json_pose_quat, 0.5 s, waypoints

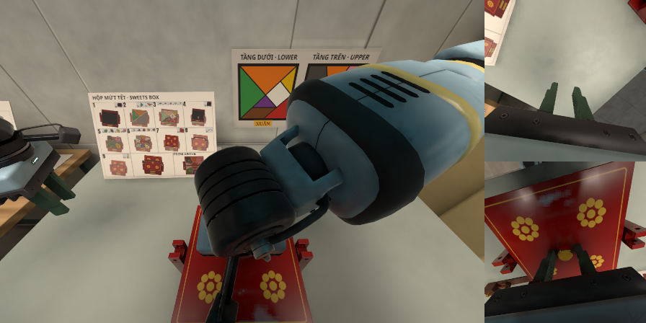R 337 2 127, 16 0 -99, -1 100 0, 38. L 417 377 163, 0 0 -100, -92 -38 0, 29. Base. Head 0 41. Camera 219 0 450, 75 0 -66, 0 -100 0
{"right": {"position": [0.337, 0.002, 0.127], "rotation": [0.083, -0.004, 0.997, 0.001], "gripper": 0.038}, "left": {"position": [0.417, 0.377, 0.163], "rotation": [0.001, -0.832, 0.555, 0.002], "gripper": 0.029}, "base": [0.000, 0.000, 0.000], "head": [0.001, 0.724]}

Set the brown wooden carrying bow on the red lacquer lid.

{"right": {"position": [0.340, -0.002, 0.147], "rotation": [0.083, -0.015, 0.996, 0.002]}}
